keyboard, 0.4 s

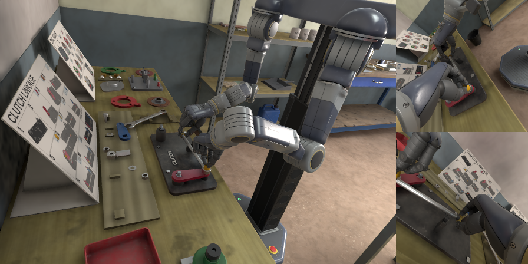R 17 466 751, -43 89 -13, -78 -44 -45, 5, tips 15 34 125, 16 62 125, 7 45 63, -10 43 56, -22 42 51. L 102 456 586, -1 100 2, 35 2 -94, 0, tips 15 -41 123, 24 -55 126, 6 -53 122, -10 -42 58, -21 -41 53. Base. Camera 527, 8 51 85, 99 -15 0

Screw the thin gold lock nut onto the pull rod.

R> d13 w5 e5 x5
